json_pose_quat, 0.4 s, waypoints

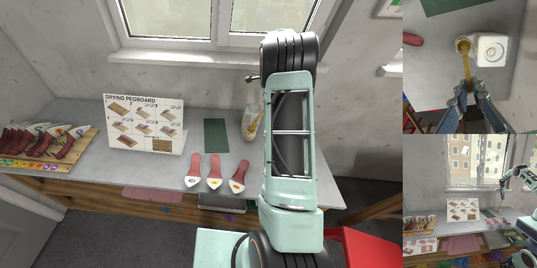R 667 -116 241, 5 -26 -97, 99 16 1, 13. Base. Head 6 49. Camera -2 143 762, 66 7 -75, 10 -99 0
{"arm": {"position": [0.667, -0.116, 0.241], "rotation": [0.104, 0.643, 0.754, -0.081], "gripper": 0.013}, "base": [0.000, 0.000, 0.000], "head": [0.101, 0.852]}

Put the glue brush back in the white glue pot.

{"arm": {"position": [0.667, -0.114, 0.245], "rotation": [0.105, 0.643, 0.754, -0.083], "gripper": 0.010}, "head": [0.098, 0.850]}
